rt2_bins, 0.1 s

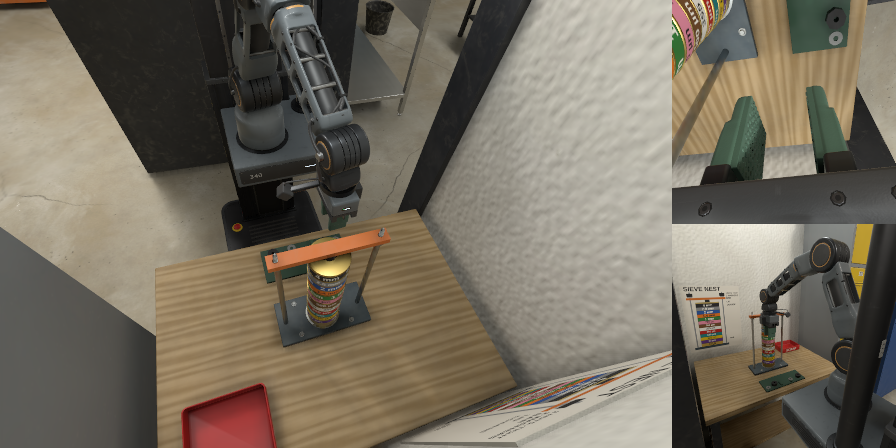R 489 77 263, 0 0 -100, -100 -3 0, 33. Base. Camera 852 -89 807, -52 25 -82, 33 94 8

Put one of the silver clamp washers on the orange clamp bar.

0 122 132 110 128 129 130 167 128 128 128
